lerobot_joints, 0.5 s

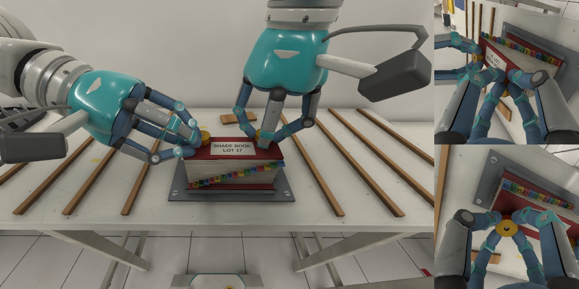R joints 82 36 -81 118 -97 82 -151, 331 -72 96, 0 0 -100, 34 94 0, 22, tips 0 -17 122, 17 0 122, 0 18 122, -18 0 122. L joints 50 56 -72 129 -105 29 -140, 311 39 97, 1 -83 -56, -83 31 -47, 9, tips 0 11 123, 11 0 123, 0 -11 123, -11 0 123. Torso joints 485. Base. Head 0 43. Camera 159 0 233, 73 0 -68, 0 -100 0
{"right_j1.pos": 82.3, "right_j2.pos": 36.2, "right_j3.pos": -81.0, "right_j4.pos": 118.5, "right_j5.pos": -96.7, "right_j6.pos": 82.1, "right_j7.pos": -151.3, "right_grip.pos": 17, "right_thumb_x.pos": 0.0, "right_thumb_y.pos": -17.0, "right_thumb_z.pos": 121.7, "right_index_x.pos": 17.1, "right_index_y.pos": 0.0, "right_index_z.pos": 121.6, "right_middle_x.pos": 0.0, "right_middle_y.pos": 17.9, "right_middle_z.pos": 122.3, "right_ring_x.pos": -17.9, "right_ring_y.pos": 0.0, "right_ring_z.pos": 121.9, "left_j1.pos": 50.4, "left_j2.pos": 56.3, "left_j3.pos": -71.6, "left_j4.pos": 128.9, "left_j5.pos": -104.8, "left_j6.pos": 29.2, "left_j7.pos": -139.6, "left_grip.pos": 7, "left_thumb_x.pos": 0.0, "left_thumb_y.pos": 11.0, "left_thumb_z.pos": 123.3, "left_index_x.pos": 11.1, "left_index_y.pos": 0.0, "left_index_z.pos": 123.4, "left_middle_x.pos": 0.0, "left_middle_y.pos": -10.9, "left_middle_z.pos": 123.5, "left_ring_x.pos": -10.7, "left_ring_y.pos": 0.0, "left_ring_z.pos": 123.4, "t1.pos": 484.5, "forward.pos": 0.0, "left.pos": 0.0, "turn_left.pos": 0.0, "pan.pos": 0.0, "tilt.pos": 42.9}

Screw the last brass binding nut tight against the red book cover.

{"right_j1.pos": 79.6, "right_j2.pos": 35.4, "right_j3.pos": -78.2, "right_j4.pos": 118.2, "right_j5.pos": -98.2, "right_j6.pos": 85.3, "right_j7.pos": -87.9, "right_grip.pos": 5, "right_thumb_x.pos": 0.0, "right_thumb_y.pos": -9.3, "right_thumb_z.pos": 117.9, "right_index_x.pos": 4.3, "right_index_y.pos": 0.0, "right_index_z.pos": 114.7, "right_middle_x.pos": 0.0, "right_middle_y.pos": 3.0, "right_middle_z.pos": 114.3, "right_ring_x.pos": -3.8, "right_ring_y.pos": 0.0, "right_ring_z.pos": 114.5, "left_j1.pos": 50.4, "left_j2.pos": 55.9, "left_j3.pos": -72.2, "left_j4.pos": 128.2, "left_j5.pos": -104.6, "left_j6.pos": 29.9, "left_j7.pos": -139.6, "left_grip.pos": 0, "left_thumb_x.pos": 0.0, "left_thumb_y.pos": 11.2, "left_thumb_z.pos": 123.4, "left_index_x.pos": 10.9, "left_index_y.pos": 0.0, "left_index_z.pos": 123.4, "left_middle_x.pos": 0.0, "left_middle_y.pos": -2.7, "left_middle_z.pos": 119.7, "left_ring_x.pos": -15.5, "left_ring_y.pos": 0.0, "left_ring_z.pos": 125.4, "t1.pos": 484.2, "forward.pos": 0.2, "left.pos": 0.0, "turn_left.pos": 0.0, "pan.pos": 0.0, "tilt.pos": 42.9}
